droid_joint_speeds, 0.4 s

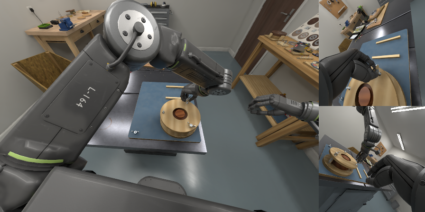R joints 123 93 -129 107 158 -50 -82, 441 -303 181, 24 52 -82, 35 74 58, 5, tips 13 31 104, 17 48 105, 3 49 105, -11 49 103, -23 51 92. L joints 119 -15 -127 79 99 -80 133, 516 -66 121, 3 1 -100, -67 -74 -2, 6, tips 12 -30 104, 19 -51 106, 3 -46 105, -10 -42 102, -23 -44 92. Torso joints 722. Base. Camera 128 11 516, 62 12 -78, 18 -98 0

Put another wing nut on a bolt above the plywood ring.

[0.00, 0.00, 0.00, 0.00, 0.00, 0.00, 0.00, 0.93, 0.000, 0.000, 0.000, 0.000, 0.000, 0.000, 0.000, 0.000, 0.000, 0.000, 0.000, 0.000, 0.000, 0.000, 0.000, -0.10, 0.01, 0.03, -0.01, -0.10, -0.03, 0.04, 1.00, 0.000, 0.000, 0.000, 0.000, 0.000, 0.000, 0.000, 0.000, 0.000, 0.000, 0.000, 0.000, 0.000, 0.000, 0.000, 0.001, 0.000, 0.000, 0.000]
